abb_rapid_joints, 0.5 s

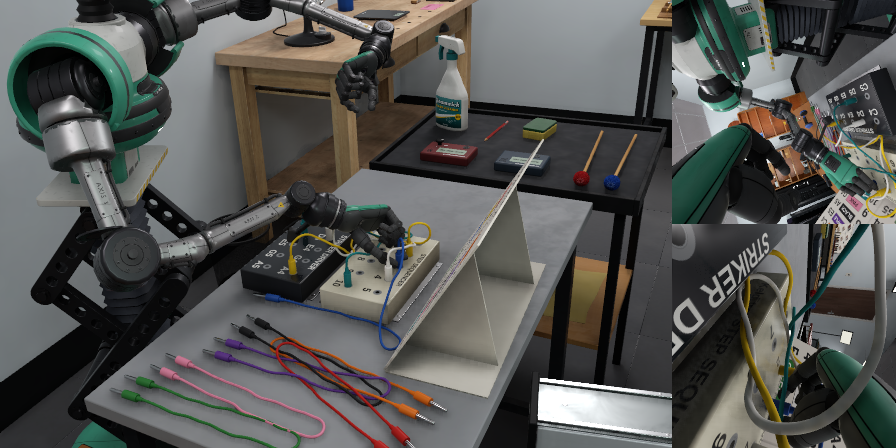R joints 19 32 -39 103 -8 -47 -15, 560 -171 863, 63 -49 -61, 61 79 0, 7, tips 15 31 124, 15 63 125, 7 44 74, -10 40 66, -22 39 59. L joints 106 41 -124 70 0 83 -2, 509 107 1074, 26 -86 -43, 95 30 -1, 8, tips 15 -30 124, 15 -63 125, 6 -43 74, -10 -40 66, -22 -39 59. Torso joints 313. Base. Camera 519 -1345 1550, -5 89 -46, 100 2 -7
T_ROB_R: MoveAbsJ [18.9,32.4,-39.0,103.2,-7.8,-46.9,-14.9], vmax, fine, tool0;
T_ROB_R: g_MoveTo 7.1;
T_ROB_R: Set_thumb [15.3,31.1,124.3];
T_ROB_R: Set_index [15.2,62.8,125.4];
T_ROB_R: Set_middle [6.5,43.6,74.3];
T_ROB_R: Set_ring [-10.2,40.1,65.7];
T_ROB_R: Set_little [-21.7,38.9,59.3];
T_ROB_L: MoveAbsJ [106.4,41.2,-123.7,70.3,0.0,83.4,-1.9], vmax, fine, tool0;
T_ROB_L: g_MoveTo 8.4;
T_ROB_L: Set_thumb [15.3,-29.9,124.1];
T_ROB_L: Set_index [15.2,-63.3,125.4];
T_ROB_L: Set_middle [6.3,-43.3,74.1];
T_ROB_L: Set_ring [-9.9,-40.4,65.8];
T_ROB_L: Set_little [-21.5,-38.8,59.4];
Set_torso [313.2];
Set_base [0.0,0.0,0.0];

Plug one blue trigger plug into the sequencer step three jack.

T_ROB_R: MoveAbsJ [19.3,32.8,-38.8,103.7,-6.9,-47.3,-15.3], vmax, fine, tool0;
T_ROB_R: g_MoveTo 2.7;
T_ROB_R: Set_thumb [15.3,36.2,124.3];
T_ROB_R: Set_index [16.2,57.8,125.3];
T_ROB_R: Set_middle [6.5,43.7,73.6];
T_ROB_R: Set_ring [-10.2,40.0,65.8];
T_ROB_R: Set_little [-21.2,38.9,58.5];
T_ROB_L: g_MoveTo 8.5;
T_ROB_L: Set_thumb [15.1,-29.4,124.5];
T_ROB_L: Set_index [15.2,-63.1,125.9];
T_ROB_L: Set_middle [6.2,-43.4,74.0];
T_ROB_L: Set_ring [-9.9,-40.3,65.2];
T_ROB_L: Set_little [-21.0,-39.5,58.8];
Set_base [0.1,0.0,0.0];
